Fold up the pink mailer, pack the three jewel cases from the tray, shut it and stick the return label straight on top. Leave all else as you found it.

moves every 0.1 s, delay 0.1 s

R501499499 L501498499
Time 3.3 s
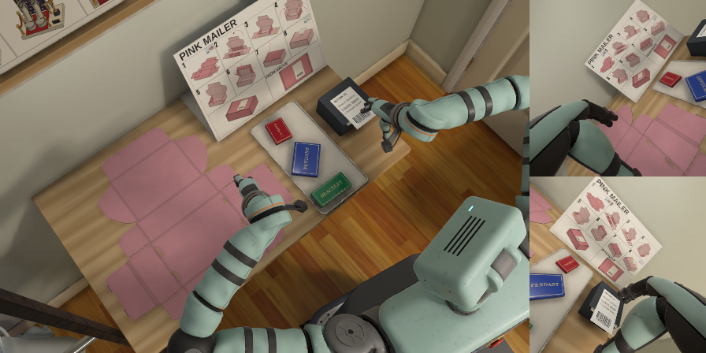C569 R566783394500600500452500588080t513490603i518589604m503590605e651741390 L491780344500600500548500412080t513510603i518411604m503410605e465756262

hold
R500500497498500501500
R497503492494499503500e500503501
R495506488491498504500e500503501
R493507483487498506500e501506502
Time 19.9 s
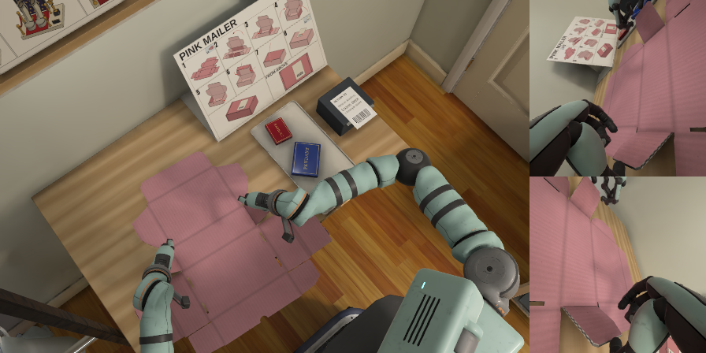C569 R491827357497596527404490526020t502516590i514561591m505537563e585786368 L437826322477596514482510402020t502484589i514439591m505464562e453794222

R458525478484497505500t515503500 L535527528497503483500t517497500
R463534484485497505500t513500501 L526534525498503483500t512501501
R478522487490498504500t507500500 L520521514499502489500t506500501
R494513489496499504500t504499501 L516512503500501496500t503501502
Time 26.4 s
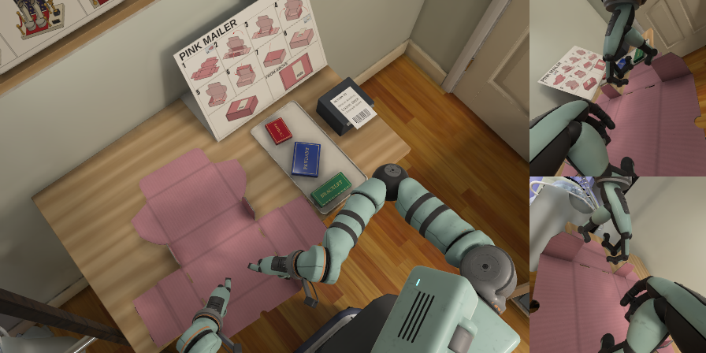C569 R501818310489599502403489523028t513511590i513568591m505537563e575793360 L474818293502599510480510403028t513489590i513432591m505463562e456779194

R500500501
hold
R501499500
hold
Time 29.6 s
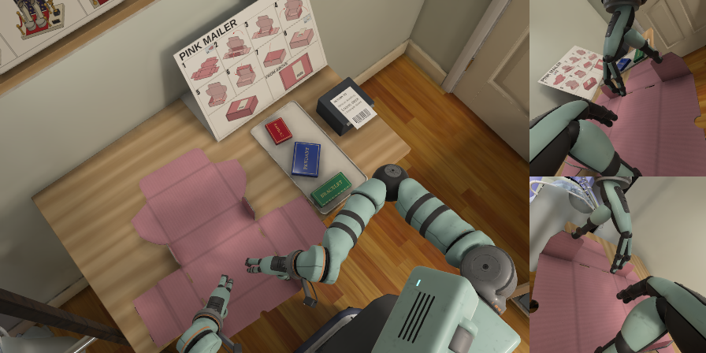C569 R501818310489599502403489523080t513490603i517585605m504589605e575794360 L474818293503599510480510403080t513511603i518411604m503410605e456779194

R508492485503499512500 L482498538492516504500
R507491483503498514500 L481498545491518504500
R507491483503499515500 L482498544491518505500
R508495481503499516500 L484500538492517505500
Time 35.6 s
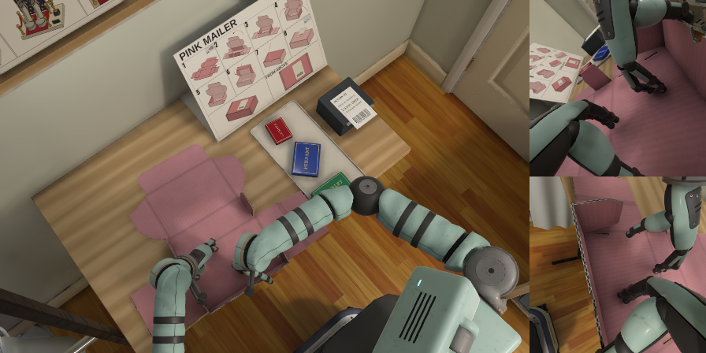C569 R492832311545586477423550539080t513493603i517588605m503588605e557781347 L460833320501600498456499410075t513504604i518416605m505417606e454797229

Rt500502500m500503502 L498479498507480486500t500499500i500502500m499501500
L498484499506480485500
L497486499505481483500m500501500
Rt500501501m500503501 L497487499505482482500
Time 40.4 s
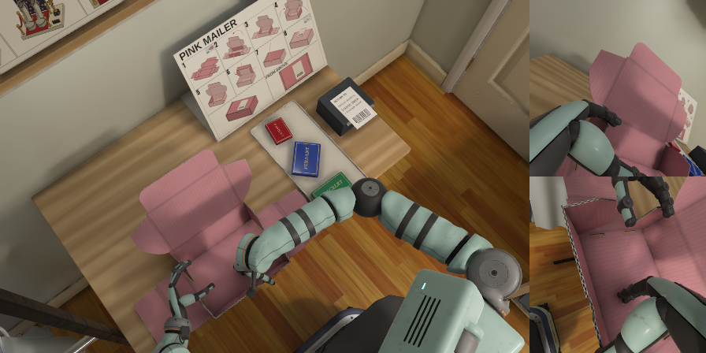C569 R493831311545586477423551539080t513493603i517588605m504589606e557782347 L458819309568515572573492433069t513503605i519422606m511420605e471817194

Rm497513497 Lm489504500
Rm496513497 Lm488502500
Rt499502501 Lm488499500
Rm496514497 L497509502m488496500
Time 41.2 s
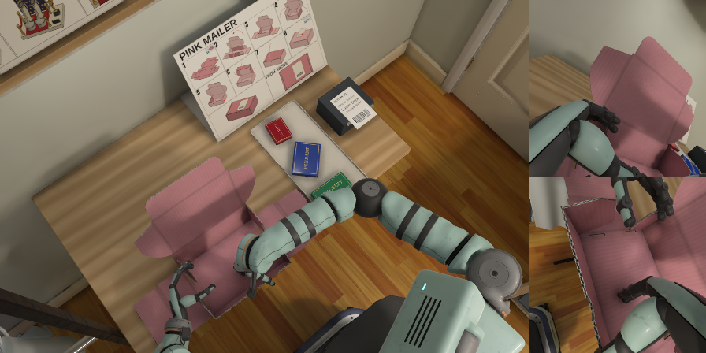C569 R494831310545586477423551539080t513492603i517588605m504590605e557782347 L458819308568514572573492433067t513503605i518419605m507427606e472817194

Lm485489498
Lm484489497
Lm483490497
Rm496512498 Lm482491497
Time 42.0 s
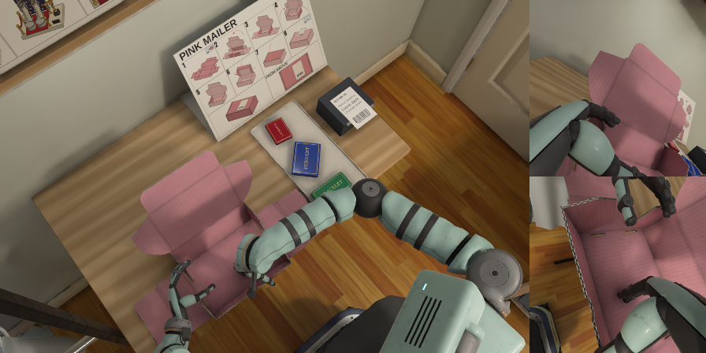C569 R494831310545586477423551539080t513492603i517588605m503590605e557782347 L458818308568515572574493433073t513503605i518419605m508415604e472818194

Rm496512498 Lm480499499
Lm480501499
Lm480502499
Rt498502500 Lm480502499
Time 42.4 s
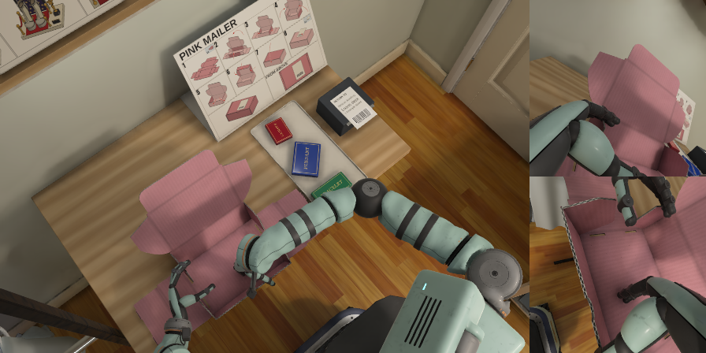C569 R494831310545586477423551539080t513492603i517588605m503590605e557782347 L458818308568515572574493433074t513503605i518419605m508414605e472818194

Lm481503499
Rm496512498
Lm481502498
hold
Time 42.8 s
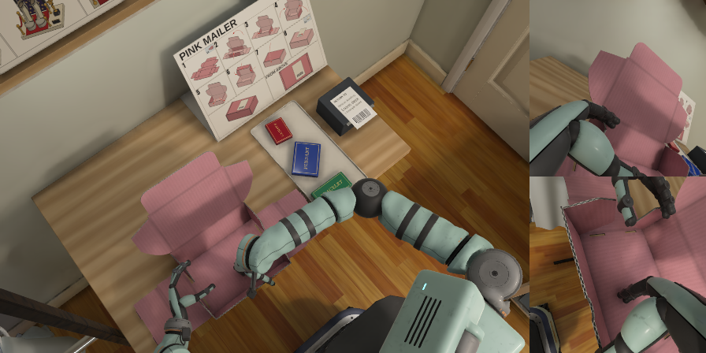C569 R494831310545586477423551539080t513493603i517588605m503590605e557782347 L458818308568515572574493433072t513503605i518419605m507418605e472818194

hold
hold
hold
Rm497512498
hold
Lm481498499
Rt499502500
hold
Lm481498498
Rt499501500m496512497
hold
hold
Lm481497498
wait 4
Rm497511496 Lm481497498
hold
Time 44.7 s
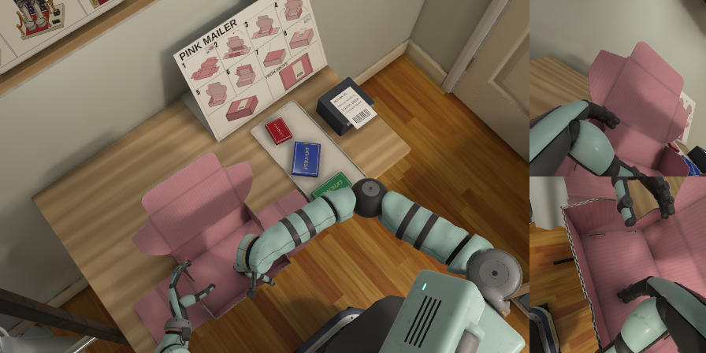C569 R494831310545586477423551539080t513493603i517588605m503590606e557782347 L458818308568515572573493433071t513503605i518419605m507419605e472818194

hold
hold
Rm496511498 Lm481496498
hold
Rm496511499
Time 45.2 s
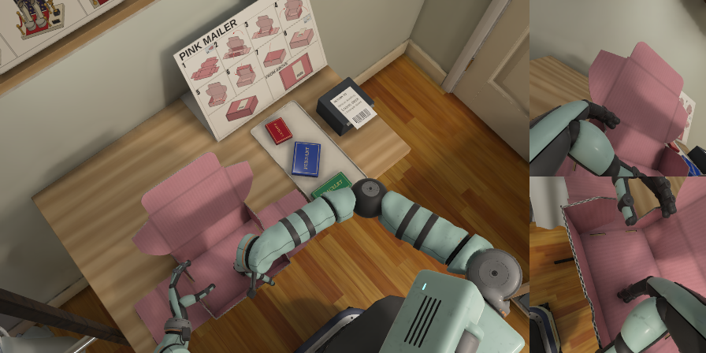C569 R494831310546586477423551539080t513493603i517588605m503590604e557782347 L458818308568515572573493433072t513503605i518419605m507419605e472817194

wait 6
Rm497511499
hold
hold
Lm481498498
hold
hold
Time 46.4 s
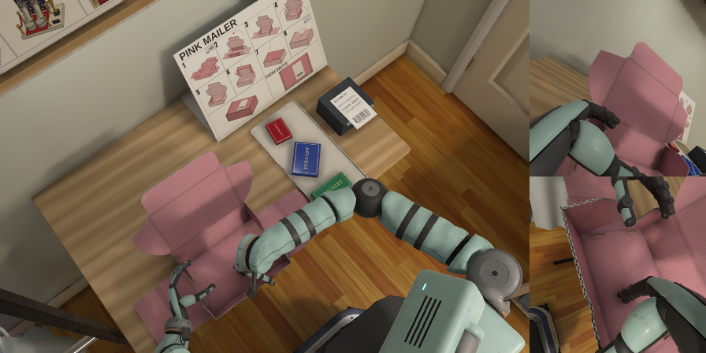C569 R494831310545586477423551539080t513493603i517588605m503590605e557782347 L458818308568515572573493433072t513503605i518419605m507418605e472818194

hold
Rm497511497
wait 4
Lm481498499
hold
L495504506494498494500
L491491512492494492500
L484487520490494490500m481499498
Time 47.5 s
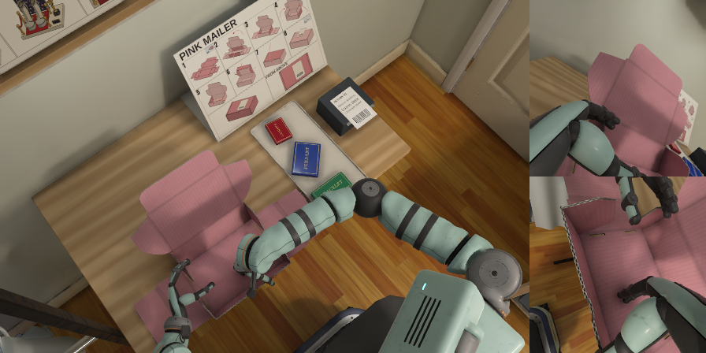C569 R493831310545586477423551539080t513493603i517588605m503589605e557782347 L457816310566515573575490435072t513503605i518419605m503418606e470815194

L477493526488497489500m485500498
L474502530488499490500m490500498
L474509530488499491500m494500499
Rm496514497 L481509522491499493500m497500499
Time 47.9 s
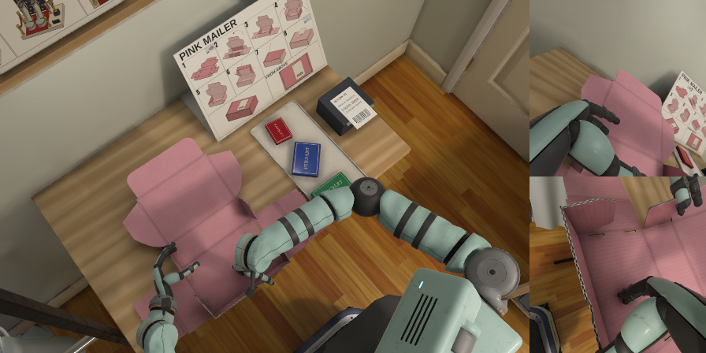C569 R493831311546586477423551538080t513492603i517588605m504587605e557782347 L447814321566518573575472440073t513503605i518419605m491417605e459803203

Rm496515497 L492504510m499501499
Lm507501501
Rm497516497 Lm509501501
R502506502m497517496 Lm509501501
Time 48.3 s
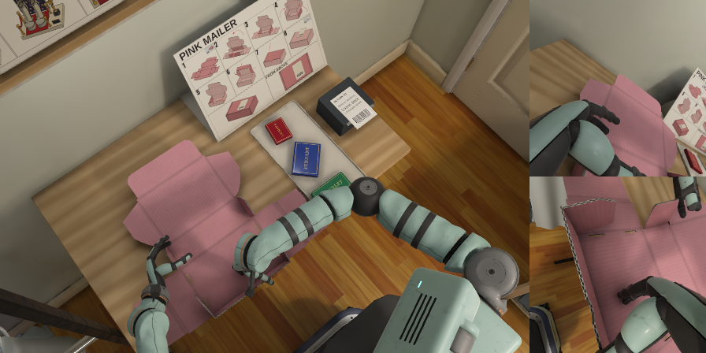C569 R493831311546586477423551538080t513492603i517588605m503587605e557781347 L444816325566519573574465442072t513503605i518419605m495417605e457802210

Lm505501500
L500500502m504501500
Rm497517496 L500502502
Rm497518496 L500502502
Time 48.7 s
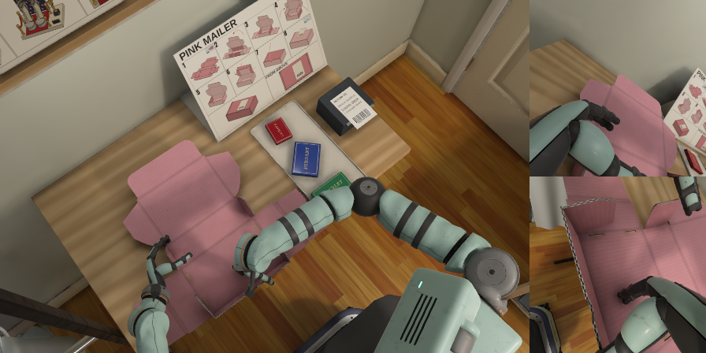C569 R493831311546586477423551538080t513492603i517588605m503588605e557781347 L444816325566519573574465442072t513503605i518419605m503418605e457802211

hold
hold
Rm497519495
hold
Rm497520495
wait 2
Rm497521494
hold
Rt500502500 L500500501
Rm497522494 L499506502498500498500
L498513504496500496500
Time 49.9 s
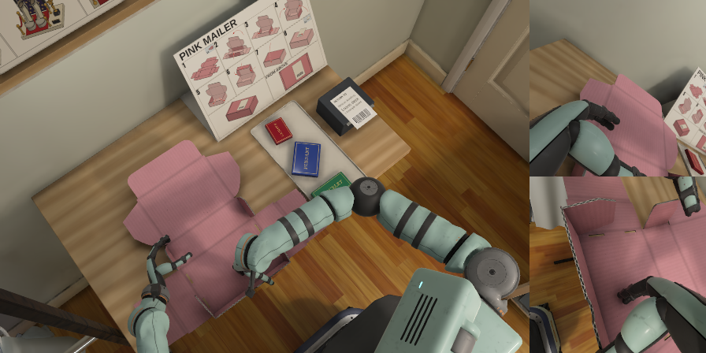C569 R493831311546586477423551539080t513493603i517588605m503588605e557781347 L444816326566519573574465442072t513503605i518419605m504418605e457802211

L499512503496500497500
L502507499
Rm496523493 L504504496
L504502495
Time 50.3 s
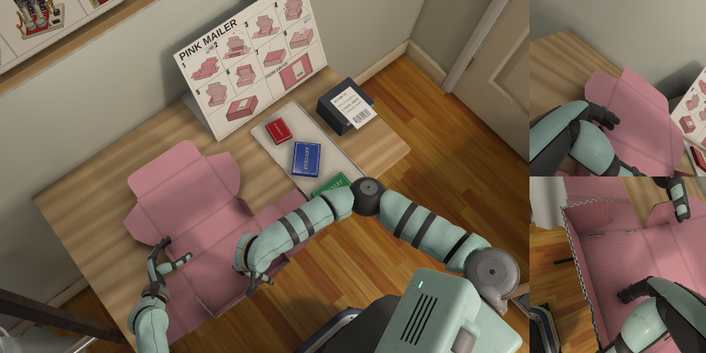C569 R493831311546586477423551539080t513493603i517588605m503588606e557781347 L443821326567520572572460444072t513503605i518419605m504418605e457803212

L505499494502500501500
Rm497524493 L506496493504500503500
L509494489506500505500m499501500
Rm497524492 L513494484508500506500
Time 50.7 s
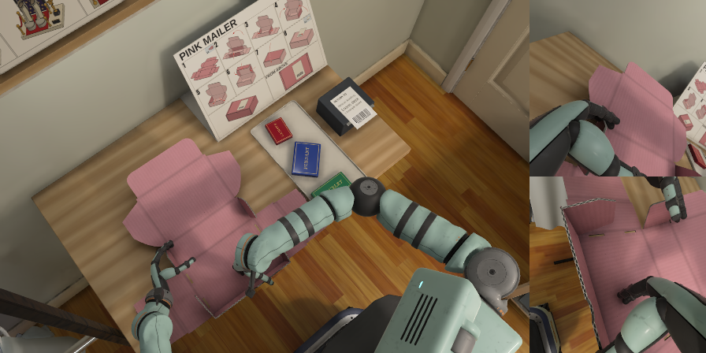C569 R493831311546586477423551539080t513493603i517588605m503588606e557781347 L446821323566519573574463443072t513503605i518419605m505417605e458804208

Rm496525492 L515496481509500506500m498502501
L516499480509501506500
L516502480507501505500m497504501
Rm496525491 L516505481505500503500
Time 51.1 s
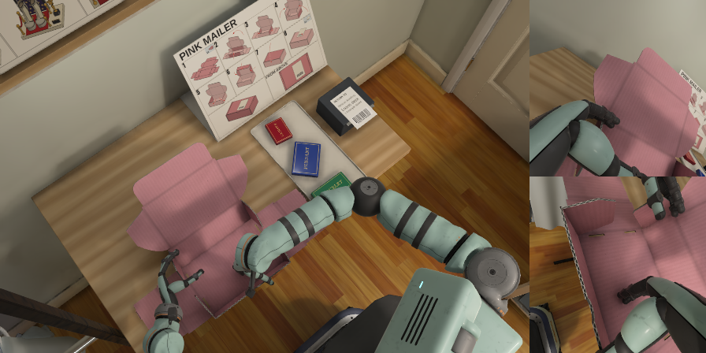C569 R493831311545586477423551539080t513493603i517588605m503588606e557781347 L452818315564516575576480439073t513503605i518419605m506415605e464808198

L515508483503500501500m496505500
Rm496525491 L513511484502500501500m496505500
L508509489501500500500m495504500
Rm497525491
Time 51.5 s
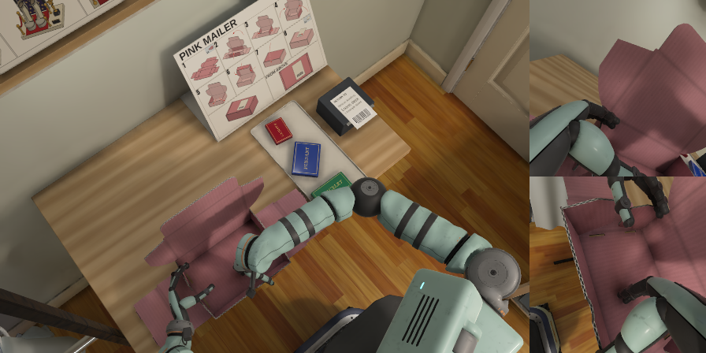C569 R493831310545586477423551539080t513493603i517588605m503589605e557781347 L458820307563515576578488438071t513503605i518419605m507419605e471813190

Lm494501500
hold
Lm494501500
Lm493500500
hold
Lm493500500
Lm492500500
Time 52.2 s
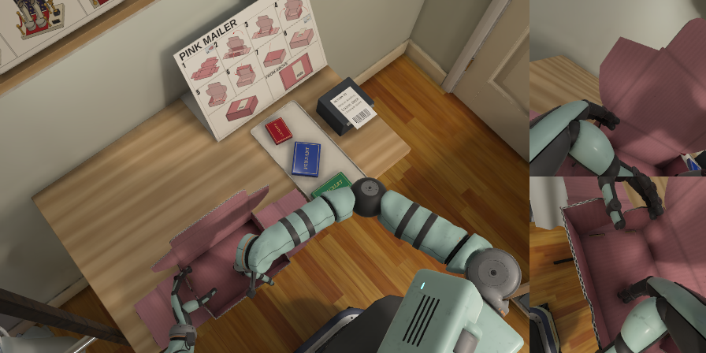C569 R493831310545586477423551539080t514493603i517588605m503590605e557781347 L459820306563514576577490438071t513503605i518419605m505420605e472814189

L499505501
L499506501500500499500m491500500
L500509501504500501500
L500511501507500504500m491500499
Rt499501500 L500512500508500505500m491500499
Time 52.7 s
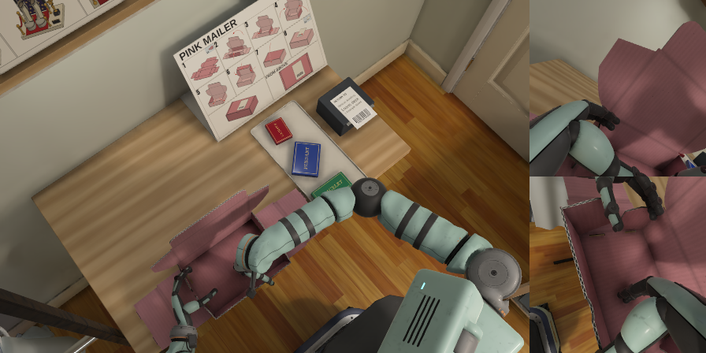C569 R493831310545586477423551539080t514494603i517588605m503590605e557781347 L459821306563512577578497437071t513503605i518419605m504419606e475819190

L500512501507499504500m491500499
L501511502503500501500
R499504504500499499500m497524491 L501510503t493501499
R498494506502498505500 Lt492503499m494500500
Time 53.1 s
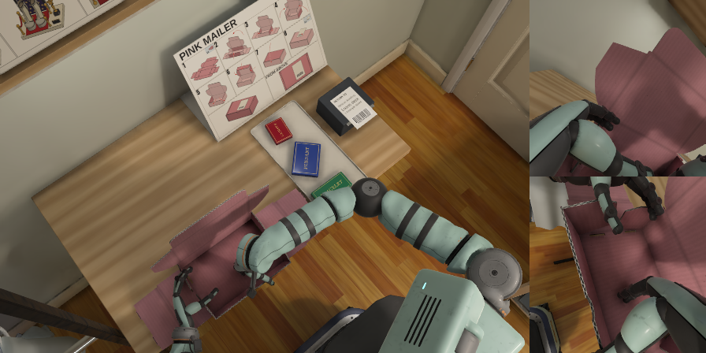C569 R494831310545586477423551539080t514494603i517588605m503591605e557781347 L460822306562511578577508437070t520501605i518419605m502418605e483829193

R498484507504496510500m498520492 L500510502t491504499
R499476506506495512500m501492503 Lt490505499m494500500
R500477504505496511500t498501500m502480507 Lt489504498
R500487502502498506500t499498501m502480507 Lt488504498m493498500
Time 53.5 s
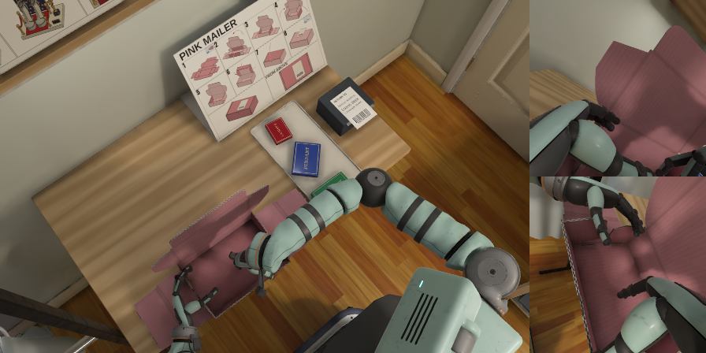C569 R493824313531594487414534537080t513494603i517588605m502607600e560779351 L459822306562511578577508437070t520502605i518419605m503420605e483828193

Rt500496501m501488504 Lt487503498
R499499500500499500500t500496500 Lt486504498
Lt485504498
Lt485503498m494498500
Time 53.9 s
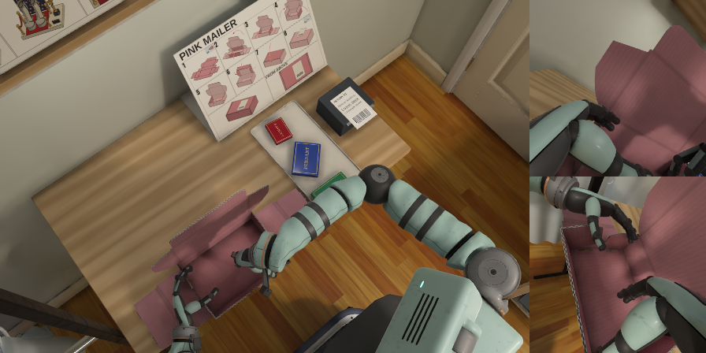C569 R493822313528595488412531536080t512490603i517588605m503591605e562777353 L459822306562511578577507437071t518503604i518419605m503419606e482828193

Lt484503498
Lt484503498
R498501500 Lt483502497m494498499
R498502500 Lt483502497
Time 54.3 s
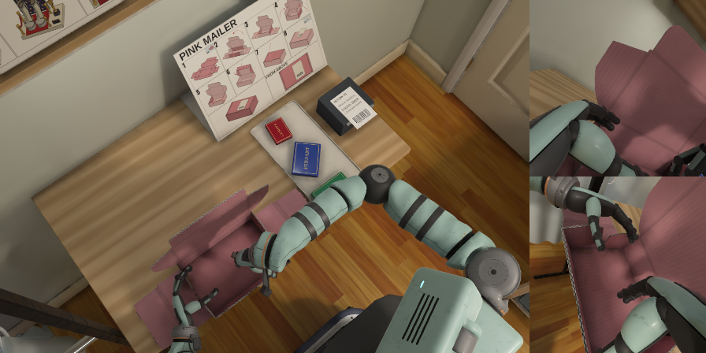C569 R493822313528595488412531536080t512490603i517588605m503590606e562777353 L459822306562512578577507437072t515504605i518419605m503419606e482827192

hold
hold
Lt487503497
Lt488503497
R507490507501495502500 Lt488504497
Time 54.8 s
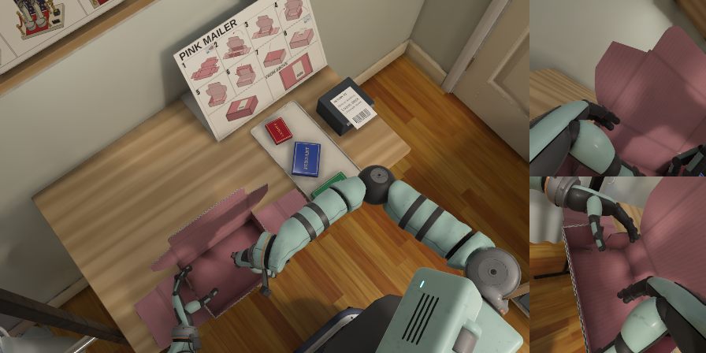C569 R492822313528595488412531536080t512490603i517588605m503590606e562778353 L459822306562512577577506437071t512502605i518419605m503418605e481827192

R518476517502485507500
R525472525502483508500
R527476531501488505500e536500526 Lt489505497
R526485536500496500500e535500522 Lt490505497
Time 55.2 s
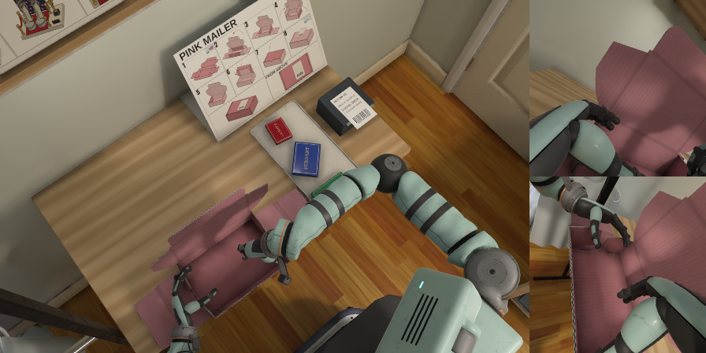C569 R499815320522597495405522522080t512490603i517588605m503590606e571777361 L459822306562512577577506437071t512502604i518419605m503418605e482827192

R524494540499504496500 Lt491505497
R523499543498508493500 Lt493504498
R523501544498510492500 Lt493504498
R522502543499511492500 Lt494503498
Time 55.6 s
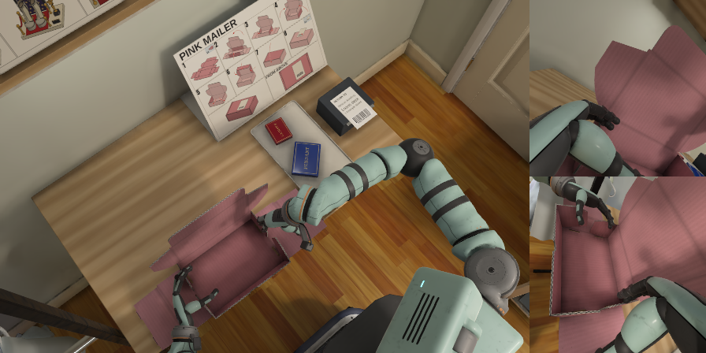C569 R511811337525597493406526523080t512490603i517588605m503590606e586776370 L459822306562512577577507437073t512504604i518419605m504418605e482827193

R520504542499510493500 Lt494503498m494499500
R514511538499508494500 Lt495503498
R505521532499506496500e508514501 Lt495502498
R496530524499504497500e500522498 Lm494500500
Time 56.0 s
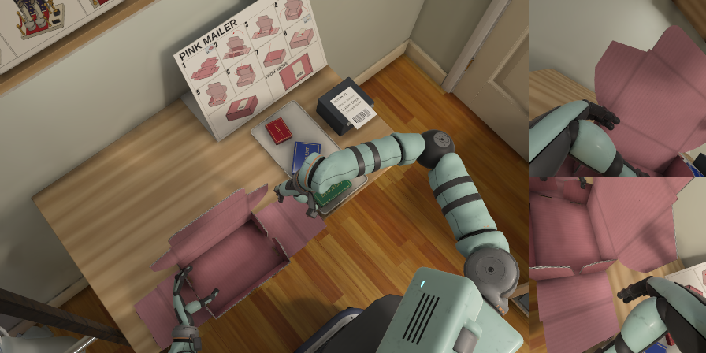C569 R520814356533594486414535536080t512490603i517588605m503590606e596774373 L459822306562512578577507437073t517504603i518419605m504418605e482827193

R490536518 Lt493502499
R491535511501500500500
R495529503
R501519496 L501509500502500498500m493499499
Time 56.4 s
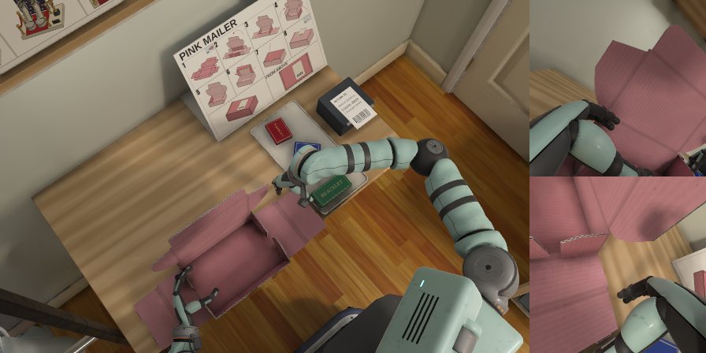C569 R518828364535592484416538539080t512490603i517588605m503590606e595784372 L459822306562512578577507437072t520503603i518419605m504419606e482827193

R506508491501501500500
R509501488500503500500 L501509499502502498500
R510500486500504500500 L501509499502505498500
R508500489500504500500m501498500 L501510500502504498500
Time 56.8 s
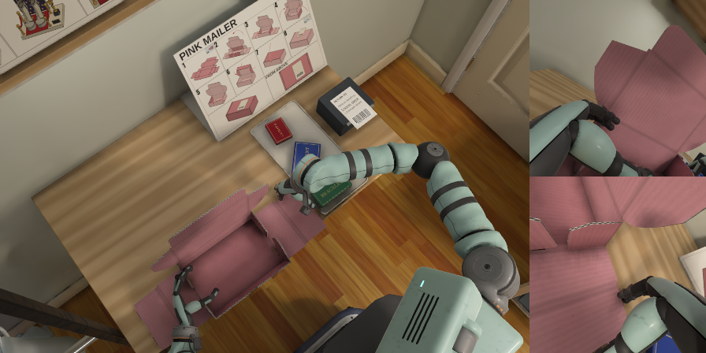C569 R520833361534593484417537541080t512490603i517588605m503591605e598787372 L460822306563512577577507436072t520503603i518419605m503418605e482828193

Lt491504499
Rm502495500
Rm502494501 L500509499
Rm502493501 Lt490503498
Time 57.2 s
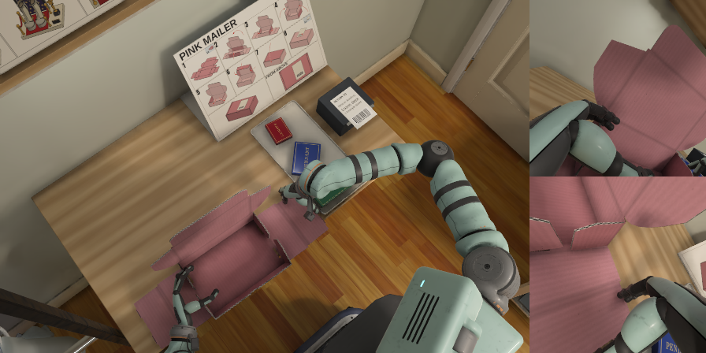C569 R522833359532593483418536544080t512490603i517588605m502593604e600786372 L460822306566512575574508433072t521504603i518419605m503418605e482828194

R499500498
Rm503493501
Lt490503499
Rm503494502
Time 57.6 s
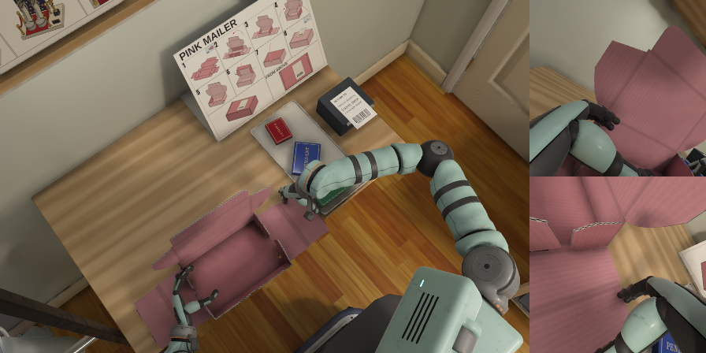C569 R522833359532593483418537544080t512490603i517587605m503591604e600786372 L460822306566512575574508433072t520504603i518419605m503419605e482828194

Lm493499500
Ri501502499 Lt490503499
hold
Ri500502499m502495501
Lt490503499
Ri500503499
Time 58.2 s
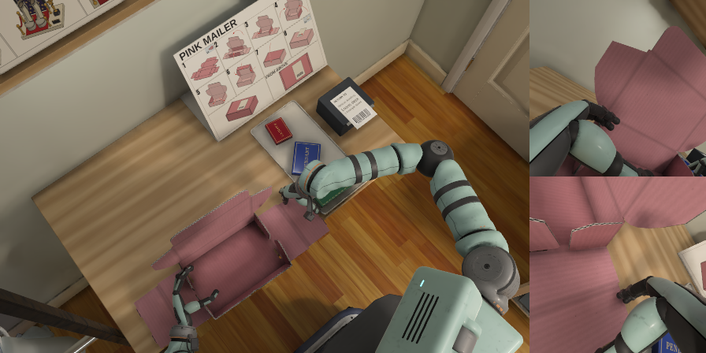C569 R522833359532593483418537544080t512490603i518586605m503589605e600786372 L460822306566512575574508433073t520505603i518419605m503418605e482828194

hold
Lt490503498m494499500
hold
hold
Lt490504499
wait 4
Rm503496501
hold
hold
hold
R499500498499499499500m502497501
hold
Lt490503498
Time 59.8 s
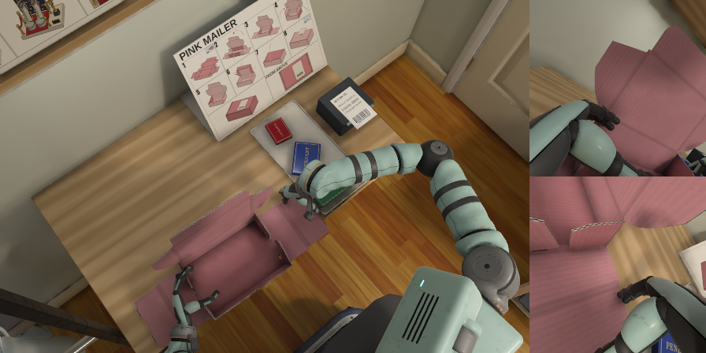C569 R523833359533593483418537544080t512490603i518588605m504589606e600786372 L460822306566512575574508433075t520506602i518419605m503418606e482828194

Lm494500499
hold
Rm502497500
Rt500501501i500499500
R500491499499497501500t500511502i500494501m501500500 Lm494499500
R502477500499493503500t500517501i500489500m500501500 Lt491503499
R506475495500487507500m499500500 Lm494498500
R511484488500482512500t500510500i500495499m499500500
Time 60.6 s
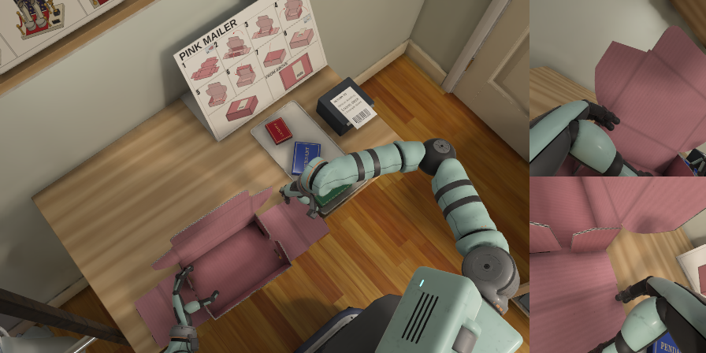C569 R523829359531594484415535539073t513499605i518580607m504589605e601784373 L460822306566512575574508433075t520506602i518419605m503419605e482828194

R514491484500479515500t500510500i500493499e533518500 Lt490503499
R515494483499478515500t500509500i500489500e534521497
R515495482499478515500t500508500i500489500
R515494482500478515500t500502500i500501500m500499500 Lt490503498
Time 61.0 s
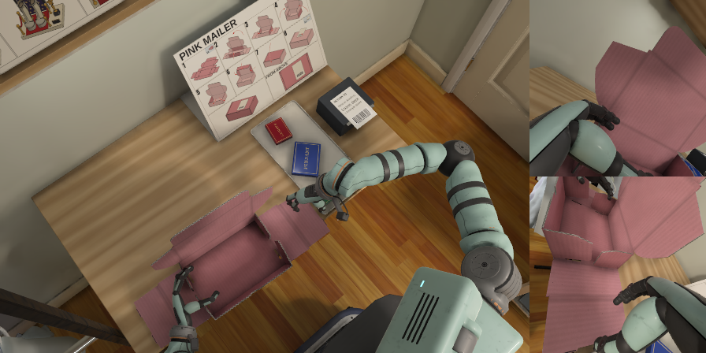C569 R529824353514599492402515511055t513512605i518570605m503590605e615790373 L460822306566512575574508433076t520507602i518419605m503418605e482828194

R515494483499478515500t501510498i500497499m500494500
R514495483499478515500t501500500i500496500m500497500
R515497485499480516500t500501500i500495500m500494500 Lt491503499
R516501488498483517500t500497501i500497500m500490500
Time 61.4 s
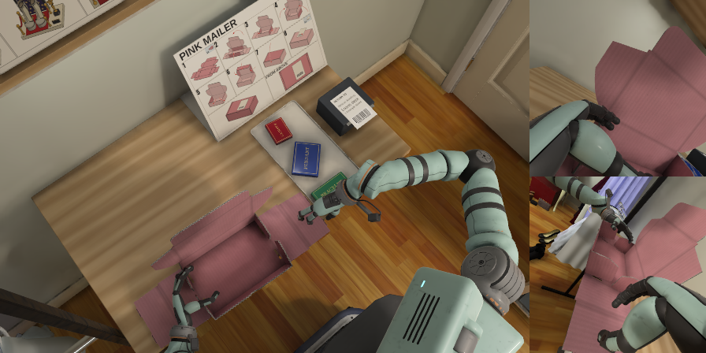C569 R535821345493599493403491477043t513520604i518564605m503586605e629797370 L460822306566512575574507433076t519507602i518419605m503418605e482828194

R517509494497489519500m500488500 Lt491503499
R519517501495496520500m500488500e544537464
R520524506493502522500m500488500 Lt491503498
R521530510491507523500m500488500
